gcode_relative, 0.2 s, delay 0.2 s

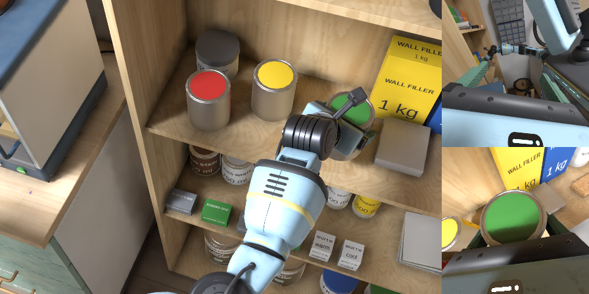R 672 -655 131, 73 -28 -62, -36 -93 0, 95. L 385 106 373, -16 -99 -7, -91 17 -38, 110. Camera 14 -624 992, 51 18 -84, 34 -94 0

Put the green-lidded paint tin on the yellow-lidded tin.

T1 G91 G1 X18.3 Y34.9 Z22.7 A-0.1 B-0.4 C1.7 S80.0
T2 G91 G1 X0.0 Y-0.1 Z0.0
